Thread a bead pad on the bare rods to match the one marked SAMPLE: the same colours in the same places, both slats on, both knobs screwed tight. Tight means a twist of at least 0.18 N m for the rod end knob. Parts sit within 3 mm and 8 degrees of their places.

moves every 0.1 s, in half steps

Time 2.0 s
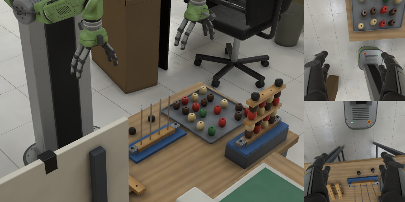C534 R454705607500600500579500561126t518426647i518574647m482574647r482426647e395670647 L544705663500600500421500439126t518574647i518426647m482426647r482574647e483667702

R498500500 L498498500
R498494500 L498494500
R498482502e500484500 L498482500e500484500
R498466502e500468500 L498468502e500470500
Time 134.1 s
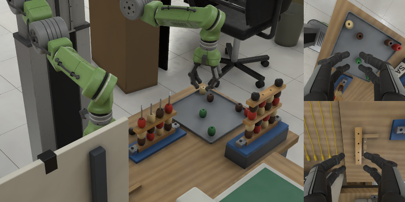C534 R471719501500600500573500568045t518470647i518531646m482531646r482469646e428654565 L552725616499600500595501468022t519519646i518481647m482481647r482519646e489668659

L545546561502480498500
L532546543500486498500
L519544525500492498500
L506534511
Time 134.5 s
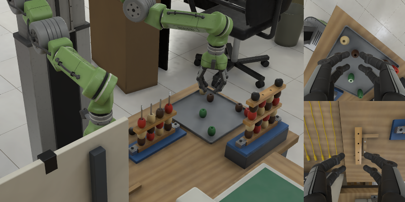C534 R471719501500600500573500568045t518470647i518531646m482531646r482469646e428654565 L559735625499600499598501479022t519519646i518481647m482481647r482519646e491670660

L501522504
L498510500
hold
hold
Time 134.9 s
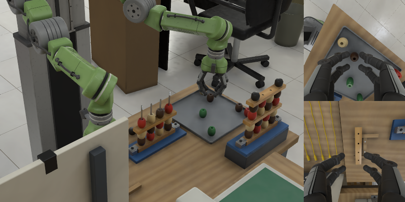C534 R471719501500600500573500568045t518470647i518531646m482531646r482469646e428654565 L560738625499600500598501479022t519519646i518481647m482481647r482519646e491671660

hold
L498514500t500496500i500505500m500505500r500496500
L498528500
L498530500t500496500i500505500m500505500r500496500
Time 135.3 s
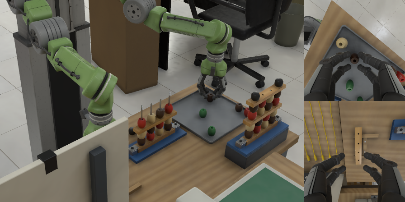C534 R471719501500600500573500568045t518470647i518531646m482531646r482469646e428654565 L560742625499600500598501479014t519515646i518485647m482485647r482516646e491672660

L500524502t500496501i500505500m500506500r500496501
L498514502t500496501i500505500r500496501
Lt500496500r500495500
Lt500496498i500506498m500506498r500494498
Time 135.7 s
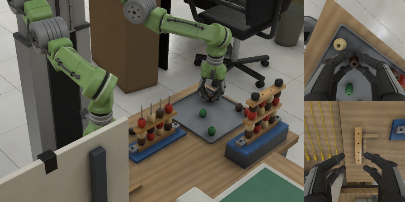C534 R471719501500600500573500568045t518470647i518531646m482531646r482469646e428654565 L560745625499600500598501479005t519511647i518490647m482490647r482511647e491672660

Lt500496498r500495498
Lt500497499
Li500503499
L500486500
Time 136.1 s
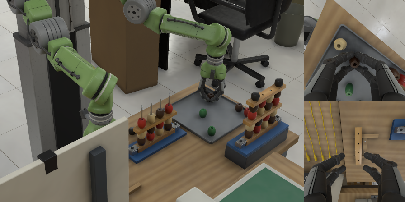C534 R471719501500600500573500568045t518470647i518531646m482531646r482469646e428654565 L560745625499600500598500479000t519508646i518493645m482493646r482508646e491672660

L498470500
L493442495
L483424485500504500500i500501500
L465422461500510500500m500501500
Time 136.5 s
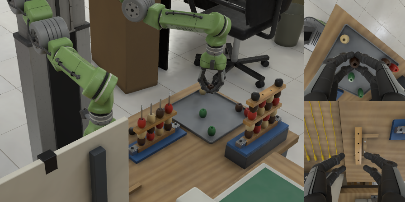C534 R471719501500600500573500568045t518470647i518531646m482531646r482469646e428654565 L558732623500600500597499477000t519508646i518493646m482493646r482508646e490670660

L445432439500514500500
L434440426500516502500r500499500
L434446424500518502500t499500500i500501500
L434448422500520502500m500500499
